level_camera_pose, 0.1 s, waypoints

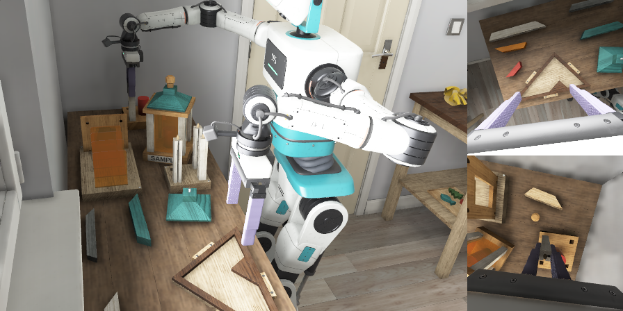R -340 665 1603, -1 100 0, -33 0 94, 24. L 58 581 757, -6 100 -1, -22 0 97, 128. Base. Camera 816, 4 49 87, 100 -8 0
R415666651499600500467500594024 L514645439494600499478500597128 B500500500

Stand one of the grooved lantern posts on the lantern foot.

R415666651500600500466500594040 L514645439495600499478500598128
